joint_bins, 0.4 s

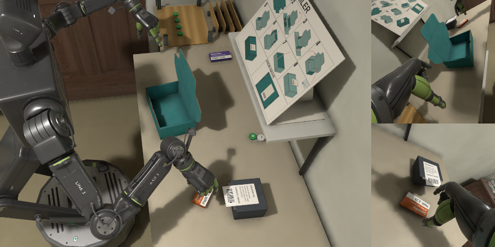R joints 21 49 -15 113 21 -99 64, 465 -403 90, -1 -1 -100, 70 -71 0, 54, tips 15 -1 125, 15 94 125, 6 43 74, -10 40 66, -21 39 60. L joints 36 59 -19 101 95 -73 -34, 479 280 189, 11 -17 -98, -54 82 -20, 72, tips 15 12 123, 15 -106 124, 6 -44 74, -10 -40 66, -21 -39 60. Torso joints 396. Base. Camera 204 -891 1184, 22 56 -80, 94 -33 2

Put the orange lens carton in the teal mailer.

127 129 130 127 131 128 127 144 128 128 128 128 128 128 128 128 128 128 128 128 128 128 128 128 128 128 128 128 128 128 191 128 128 128 128 128 128 128 128 128 128 128 128 128 128 128 128 128 128 128
